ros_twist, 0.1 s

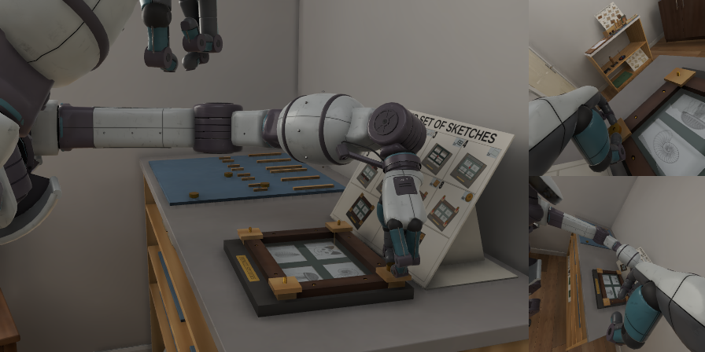R 342 -444 384, 0 0 -100, 71 71 0, 16, tips 24 32 133, 26 84 135, 8 55 93. L 718 -370 42, 0 -2 -100, 35 93 -2, 8, tips 24 -39 133, 26 -78 135, 9 -56 79. Base. Camera 167 -1109 427, 38 89 -24, 92 -39 0

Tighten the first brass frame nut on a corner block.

right_twist: {linear: {x: 0.000, y: 0.000, z: 0.000}, angular: {x: 0.00, y: 0.00, z: 0.00}}
right_gripper: {position: 0.016}
right_thumb: {thumb_x: 0.000, thumb_y: 0.000, thumb_z: 0.000}
right_index: {index_x: 0.000, index_y: 0.000, index_z: 0.000}
right_middle: {middle_x: 0.000, middle_y: 0.000, middle_z: 0.000}
left_twist: {linear: {x: -0.007, y: -0.006, z: 0.000}, angular: {x: 0.00, y: 0.01, z: -1.47}}
left_gripper: {position: 0.000}
left_thumb: {thumb_x: 0.000, thumb_y: 0.000, thumb_z: 0.000}
left_index: {index_x: 0.000, index_y: 0.000, index_z: 0.000}
left_middle: {middle_x: 0.000, middle_y: 0.000, middle_z: 0.000}
cmd_vel: {linear: {x: 0.000, y: 0.000}, angular: {z: 0.00}}
